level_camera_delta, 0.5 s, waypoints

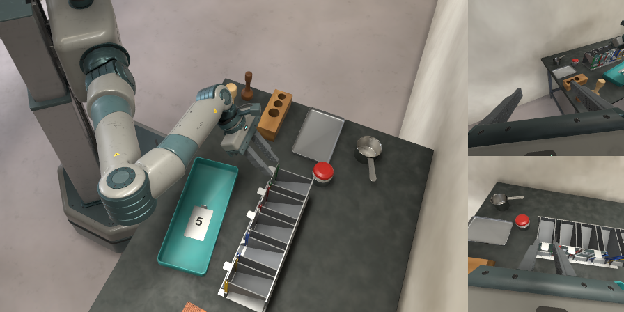R 128 1087 653, 59 77 -25, -39 0 -92, 36. L 97 928 1271, 65 50 -58, -65 -3 -76, 128. Camera 2051, 2 85 53, 100 -3 0

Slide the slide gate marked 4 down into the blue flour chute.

R503516499500501500500 L500500500500500500500
